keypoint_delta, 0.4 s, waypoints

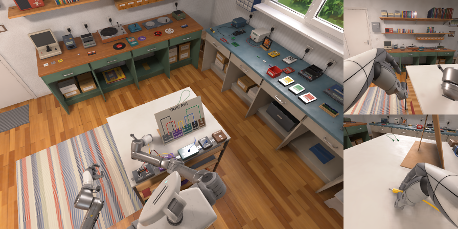R -244 1404 819, -25 87 43, 87 0 50, 0, tips 18 40 121, 19 62 122, 7 47 73, -11 44 65. L -471 1156 454, 32 71 63, 59 37 -72, 14, tips 16 -29 122, 17 -73 124, 7 -47 80, -11 -44 71. Base. Camera 1408, -1 79 61, 100 2 0

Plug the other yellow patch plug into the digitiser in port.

R499473500t500504499i501496499m500500496r500502496 L500500500t500500500i500500500m500500499r500500500 B500500500
